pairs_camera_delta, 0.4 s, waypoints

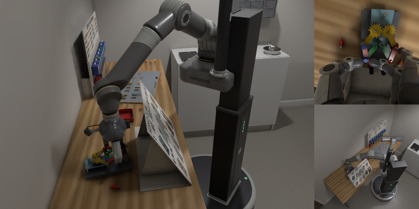R -159 203 1028, 4 88 47, -28 -44 85, 14, tips 0 -21 158, 30 95 176, 0 16 160, -30 95 176. Base. Camera 1611, -4 -87 -50

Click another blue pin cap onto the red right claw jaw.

position x=-2 y=-23 z=-2 grip=+4 thumb thumb_x=+0 thumb_y=-1 thumb_z=+0 index index_x=+0 index_y=+27 index_z=-16 middle middle_x=+0 middle_y=+3 middle_z=+0 ring ring_x=+0 ring_y=+28 ring_z=-18 | base forward=+0 left=+0 turn_left=+0.0
